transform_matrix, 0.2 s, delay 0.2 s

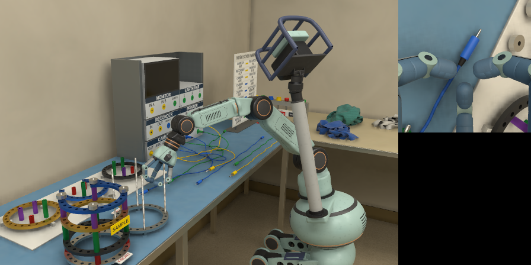R 429 616 33, 24 53 -82, 96 1 29, 20, tips 0 -18 133, 16 9 132, -15 9 133. Base. Camera -363 1648 606, 47 -84 -28, -87 -49 0
matrix: -0.166 0.956 0.243 0.429 0.850 0.014 0.526 0.616 0.499 0.294 -0.815 0.033; gripper: 0.020; thumb: 0.000 -0.018 0.133; index: 0.016 0.009 0.132; middle: -0.015 0.009 0.133
base: 0.000 0.000 0.000

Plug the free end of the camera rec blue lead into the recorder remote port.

matrix: -0.150 0.956 0.253 0.439 0.853 -0.004 0.521 0.632 0.499 0.294 -0.815 0.019; index: 0.015 0.009 0.132; middle: -0.015 0.009 0.132
